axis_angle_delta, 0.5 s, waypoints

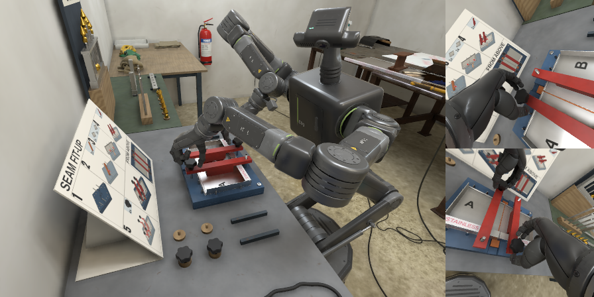R 378 -41 897, 0 0 -100, 96 -28 0, 46, tips 15 16 124, 24 77 126, 7 77 125, -10 40 66, -21 39 59. L 567 38 896, -1 0 -100, -80 60 1, 46, tips 15 -17 124, 24 -77 126, 7 -78 125, -10 -40 66, -22 -39 59. Base. Camera 677 658 1353, -28 -79 -55, -95 32 2

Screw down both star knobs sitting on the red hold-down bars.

right position: 0.0 -0.1 0.0; rotation: 0.01 0.00 1.00 54.8; gripper: 4.7; thumb: 0.0 0.0 0.0; index: 0.0 0.0 0.0; middle: 0.0 0.0 0.1; ring: 0.0 0.0 -0.1; little: 0.0 0.0 0.0
left position: 0.0 -0.2 0.1; rotation: 0.00 0.00 1.00 55.4; gripper: 4.7; thumb: 0.0 0.0 0.0; index: 0.0 0.0 0.0; middle: 0.0 0.0 0.0; ring: 0.0 0.0 0.0; little: 0.1 0.0 0.0
base: 0.0 0.1 0.1
